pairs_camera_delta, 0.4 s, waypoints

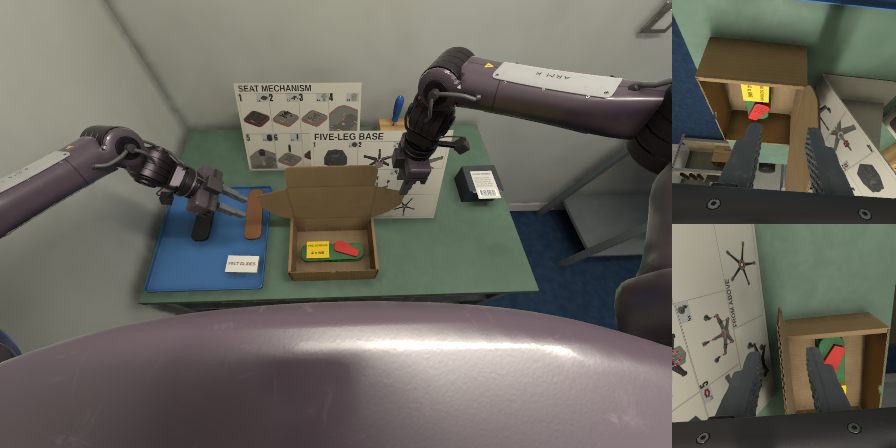R 170 -104 679, -3 45 89, 2 89 -45, 35. L -247 -45 693, 61 34 71, -4 -89 45, 35. Base. Camera 1633, 0 -46 -89

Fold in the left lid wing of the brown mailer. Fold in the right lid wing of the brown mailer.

R: position x=-4 y=+0 z=+1 rotation rx=-0.1 ry=+1.6 rz=-1.4 | L: position x=+7 y=-33 z=+13 rotation rx=-0.1 ry=+6.1 rz=-2.8 | base forward=-1 left=-1 turn_left=+0.0
